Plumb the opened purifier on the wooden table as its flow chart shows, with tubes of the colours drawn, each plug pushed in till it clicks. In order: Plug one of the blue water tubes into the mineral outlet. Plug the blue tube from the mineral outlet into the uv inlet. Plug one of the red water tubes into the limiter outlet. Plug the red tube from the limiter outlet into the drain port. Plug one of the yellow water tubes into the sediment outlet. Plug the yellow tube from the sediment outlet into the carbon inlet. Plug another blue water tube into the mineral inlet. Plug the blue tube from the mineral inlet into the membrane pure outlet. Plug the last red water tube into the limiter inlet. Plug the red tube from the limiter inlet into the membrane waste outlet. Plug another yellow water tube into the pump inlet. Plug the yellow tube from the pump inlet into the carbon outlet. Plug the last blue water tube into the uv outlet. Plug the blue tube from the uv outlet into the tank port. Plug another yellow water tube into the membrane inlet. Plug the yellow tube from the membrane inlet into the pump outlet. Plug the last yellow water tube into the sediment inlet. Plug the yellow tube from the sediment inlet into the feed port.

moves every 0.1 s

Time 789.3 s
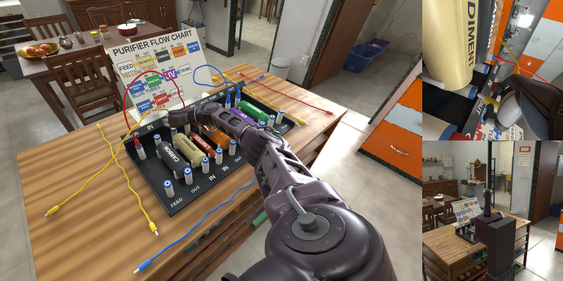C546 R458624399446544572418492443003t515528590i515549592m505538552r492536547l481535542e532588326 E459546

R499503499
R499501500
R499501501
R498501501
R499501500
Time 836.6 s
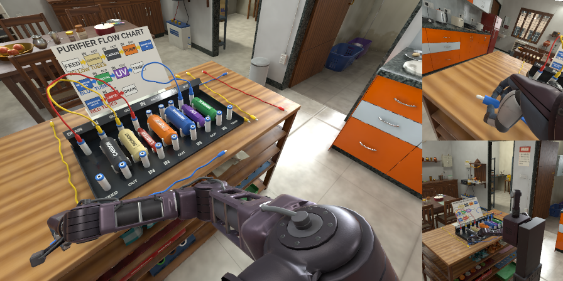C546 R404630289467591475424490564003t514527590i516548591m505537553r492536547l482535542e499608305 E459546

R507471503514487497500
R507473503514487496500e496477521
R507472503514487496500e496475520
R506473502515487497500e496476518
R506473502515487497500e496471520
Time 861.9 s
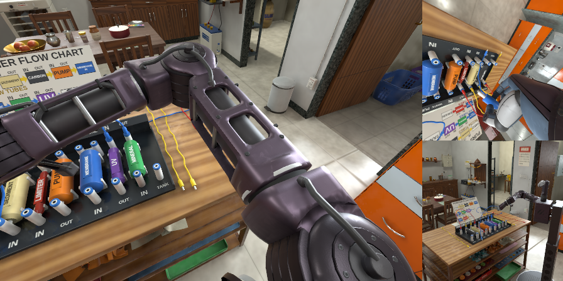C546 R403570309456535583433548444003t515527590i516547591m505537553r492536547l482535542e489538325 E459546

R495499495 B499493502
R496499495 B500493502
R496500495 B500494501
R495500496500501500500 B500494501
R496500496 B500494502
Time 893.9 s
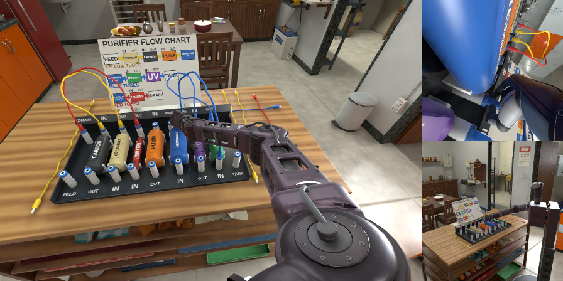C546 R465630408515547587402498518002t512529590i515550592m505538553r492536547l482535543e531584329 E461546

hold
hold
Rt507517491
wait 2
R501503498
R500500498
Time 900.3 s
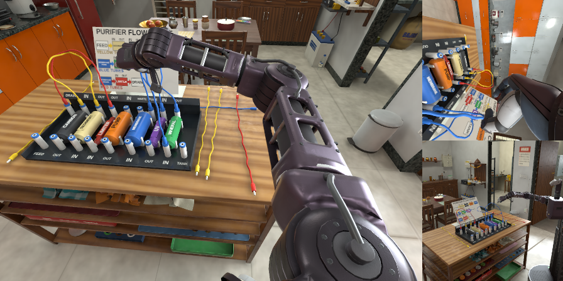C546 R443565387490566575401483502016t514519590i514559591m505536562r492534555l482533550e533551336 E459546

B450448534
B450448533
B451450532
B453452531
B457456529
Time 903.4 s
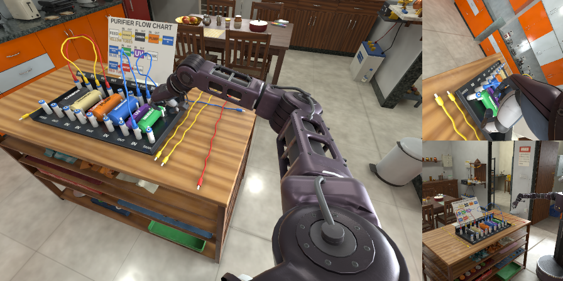C546 R464599375498598521402494519016t514519590i514559591m505536562r492534555l482533550e545566332 E459546

R545536462463502501500e531519485
R543525462465501502500e529515485
R538514466470500503500e526510486
R532505471475500503500e523506487
R524500477480500503500e517503490
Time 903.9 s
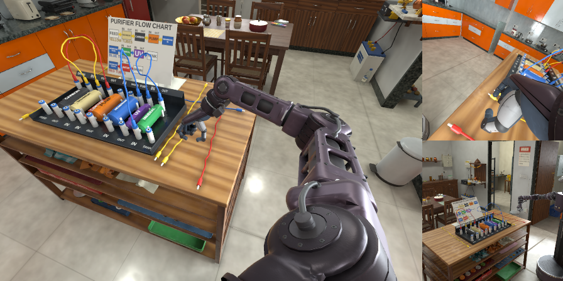C546 R485610356494593465402502522016t514519590i514559591m505536562r492534555l482533550e560573324 E459546

R517498483486500503500e512501493
R509498490492499502500
hold
R500499499
hold
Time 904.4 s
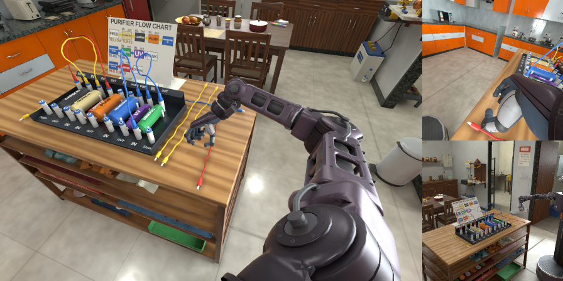C546 R490610351491588452402501521016t514519590i514559591m505536562r492534555l482533550e563574322 E459546

hold
R500505499
R499513499
R499526499t500501500
R500537499
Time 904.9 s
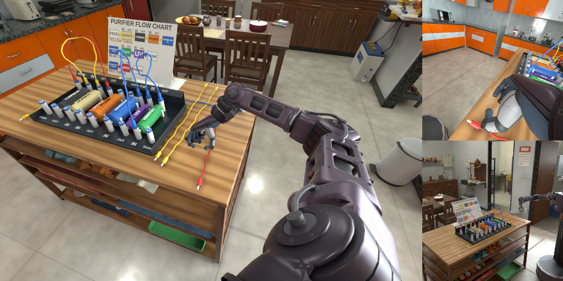C546 R490615351491587452402502521016t514519590i514559591m505536562r492534555l482533550e563576322 E459546

R501546500
R500550500
R500549500
R500541500
R500529499
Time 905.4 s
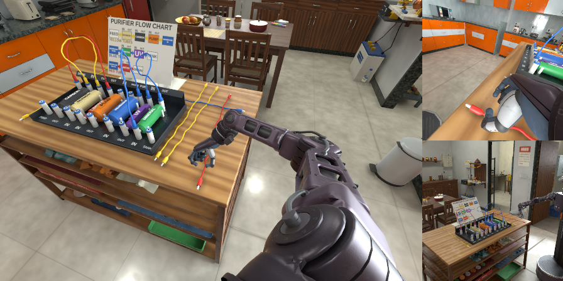C546 R490639351491587452402501521015t514520590i514559591m505536562r492534555l482533550e557587320 E459546

R500517499
R500507499
hold
hold
hold
R498503495498501500500
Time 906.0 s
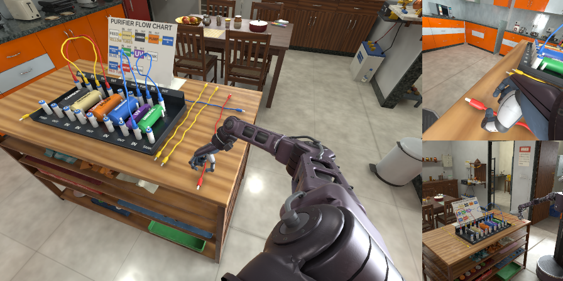C546 R490644351491588452402502521015t514520590i514559591m505536562r492534555l482533550e556589319 E459546

R497508490496502500500
R496512485495502501500
R496513484496501501500
R497513486497501501500
R498512490
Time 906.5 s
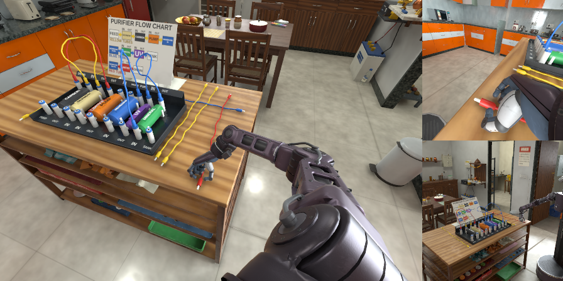C546 R489650345489584447403502523015t514520590i514559591m505536562r492534555l482533550e556593317 E459546

R499509494
R499505497
R499503498
Rr500499501
hold
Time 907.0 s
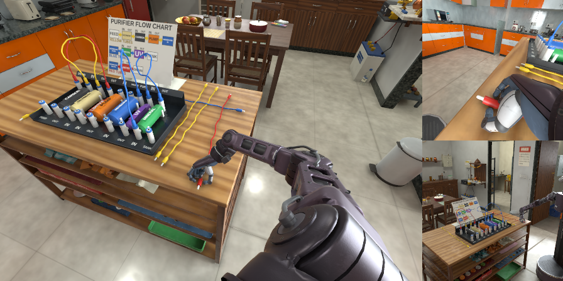C546 R488652344488584447403502524015t514520590i514559591m506536561r492534555l482533550e556594316 E459546

R500501498t501504500i501495500
hold
Rt501504500
Ri500495500
Rt500502500i500495500
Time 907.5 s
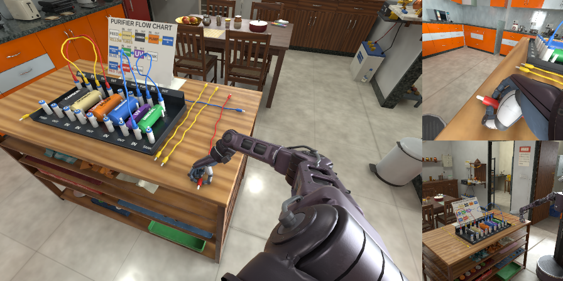C546 R488652344488584447403502524008t515524590i515554591m506536561r492533555l482533550e556594316 E459546

Rt500502500
Rt500503500i501495500
Rt500499500i500499500
Rt501507497i502492496m499500500r500501499l500500499
Rt501515492i503485490m500500498r500500498l500500498
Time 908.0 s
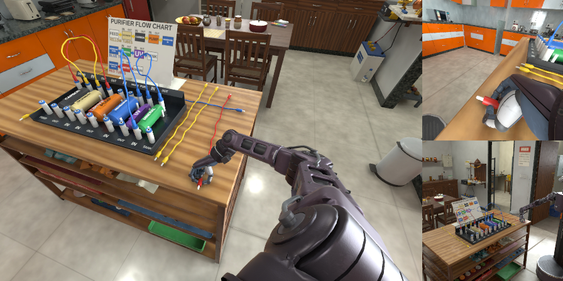C546 R488652344488584447403502524005t515525590i515549592m505536561r492533555l482533550e556594316 E459546

Rt502521489i504481487m500500497r500500497
R500498498l501500498
R500494498m500500497r500500498l501500498
R500486499t503520488i504482487r500500498
R500480500i504481487m500500497r500500498l500500498e508488505
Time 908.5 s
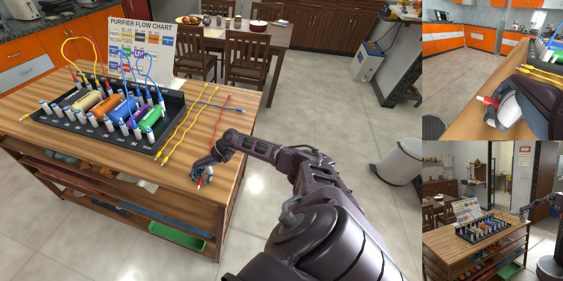C546 R488650343489584446403502523002t514527590i515548591m505537557r492533552l483533547e557593316 E459546

R499480500r500500498l500500498
R499483499
R499489499m500501498r500500498l500500498
hold
hold
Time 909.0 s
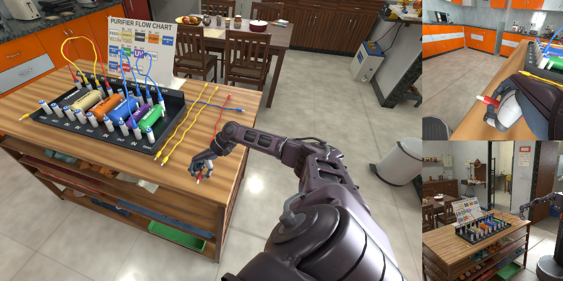C546 R488643344489584446403502523002t515528590i515549592m505537554r492533549l482533544e560588318 E459546

R500500499r499501499l500501499
R500499499
R499495500501499500500
R498490500503498501500
R498483501506496502500r500501499l500501499
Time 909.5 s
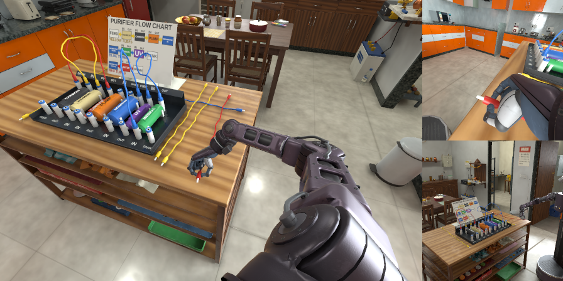C546 R488640344489585448402500522003t515528590i515549592m505538553r491534548l482534543e560587318 E459546

R497477502508495504500
R496470502511493505500
R496467502513491506500
R496466502515490506500
R496468502515491506500r500501500
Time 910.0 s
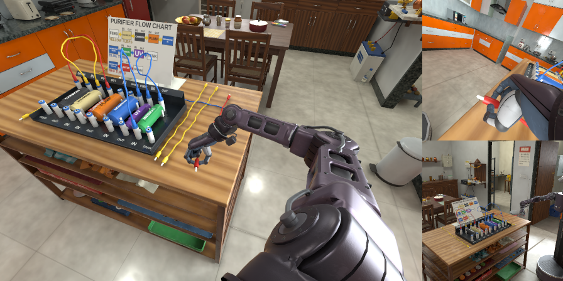C546 R486625346487593467401488506003t515528590i515549592m505538553r492535547l482535543e564581319 E459546

R496469502516491506500
R496469502516490506500
R496468502516490505500
R496469502516491505500
R496469502517491505500
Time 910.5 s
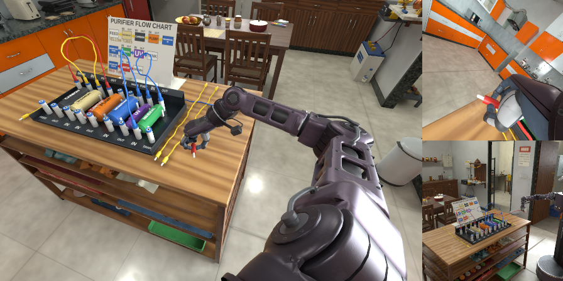C546 R484609349481598493403480484003t515528590i515549592m505538553r492536547l482535542e568574319 E459546

R496469502517490504500e504486502
R496469502517490504500
R495469502516491504500
R496469502517491503500
R496470502517491502500
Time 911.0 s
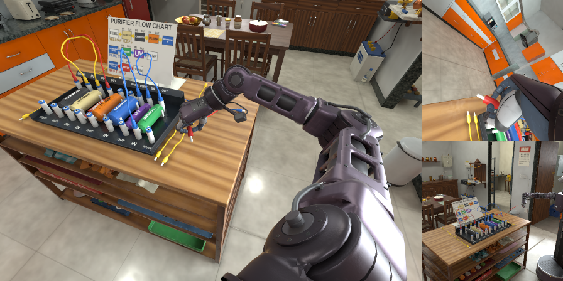C546 R482593351474595519409482462002t515528590i516548592m505538553r492536547l482535542e569568320 E459546

R496470502517491502500
R495469502517491503500
R496470502517491502500
R496470502517491501500
R496469502518491501500
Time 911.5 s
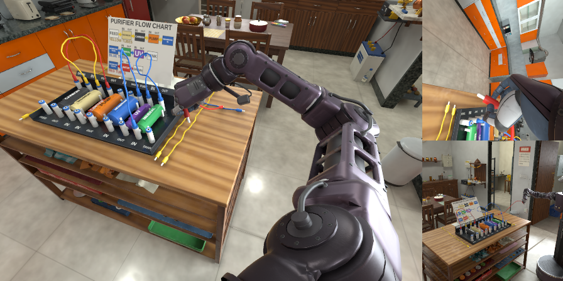C546 R480577354466584542417494444002t515528590i516548592m505538553r492536547l482535542e567566322 E459546

R496470501518491501500
R496470501518491500500e494492505
R496470502517492500500e495487505
R496471502517492500500e497485504
R496472502517492500500e497487504
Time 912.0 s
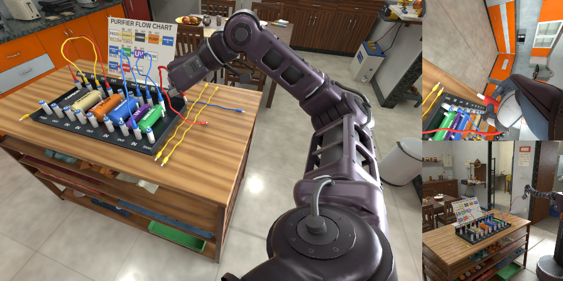C546 R478561356457568560427514433002t515528590i516548592m505538553r492536547l482535542e564561325 E459546

R497475501515493499500e495489504
R497478501513494499500e497488503
R497480501511495499500e498487502
R498483501510495499500e500489501
R497484500509496499500e500490501
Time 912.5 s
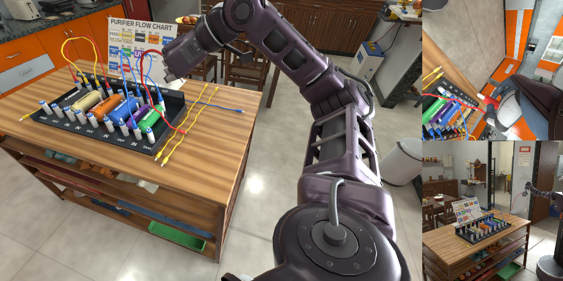C546 R477551357452555568435530430002t515528590i516548592m505538553r492536547l482535542e562555327 E459546

R498485500509496499500e500491501
R498485500509496499500e498491502
R498485500509496499500
R497485500509496499500
R497485500508496499500
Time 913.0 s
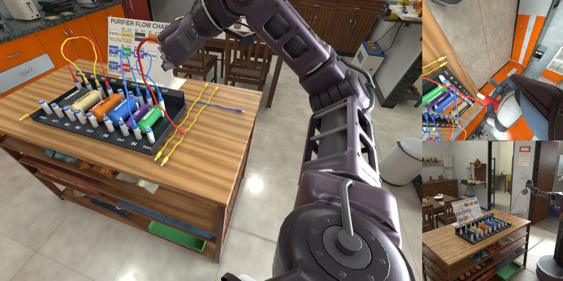C546 R476542358448545573441542432002t515528590i516548592m505538553r492536547l482535542e560551328 E459546

R498485501508497499500
R498485501507497499500
R498485500507497499500
R497485500506497499500
R497484500505498499500e505479496
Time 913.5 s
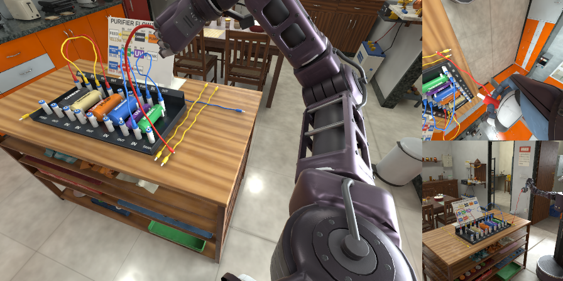C546 R475535359444537574445551434002t515528590i516548592m505538553r492536547l482535542e556549330 E459546

R498484500504499499500e512470492
R500484500503499500500e507476494
R499485500502499500500e500487498
R497484501e495487500
R497483502e496487499
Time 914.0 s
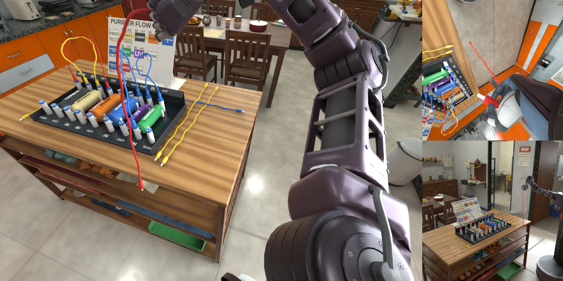C546 R474526360444535575447554435002t514528590i516548592m505538553r492536547l482535542e558538328 E459546

R497481501e495486499
R497480500e494485499
R497480500e495484498
R497482500e496486498
R498487500e498490498
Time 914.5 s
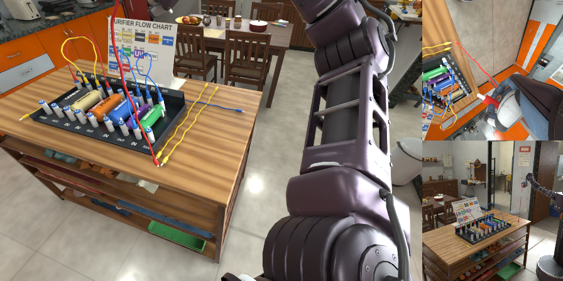C546 R473517361444535575447554435002t514528590i516548592m505538553r492536547l482535542e555531327 E459546

R499492500e499493498
hold
hold
hold
hold
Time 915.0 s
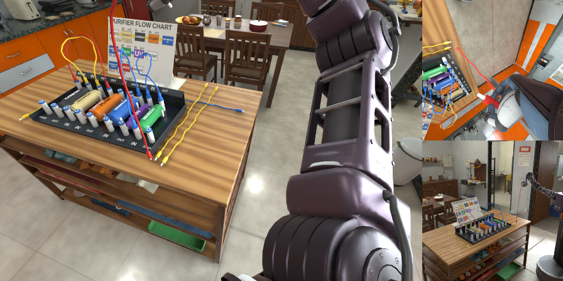C546 R473516361444535575447554435002t514528590i516549592m505538553r492536547l482535542e554528327 E459546

hold
R499500498
hold
hold
R499499499
